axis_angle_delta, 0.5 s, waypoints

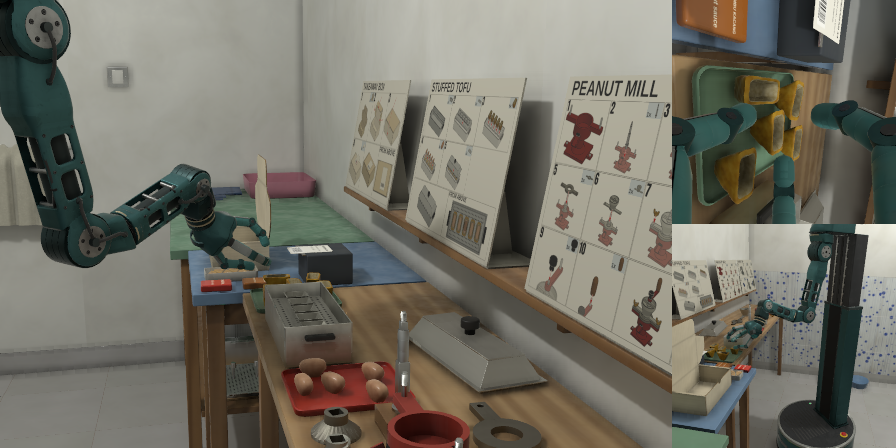R 568 10 899, 80 -27 -54, 22 -70 67, 50, tips 0 -33 152, 29 17 152, -28 16 152. Base. Camera -483 -1101 1259, 75 64 -19, 65 -76 0

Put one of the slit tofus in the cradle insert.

position: 3.2 -0.7 -0.4; rotation: 0.56 0.26 -0.79 40.5; gripper: 4.9; thumb: 0.0 0.0 0.1; index: 0.0 0.0 0.0; middle: 0.0 0.0 0.0
base: 0.0 0.0 0.1
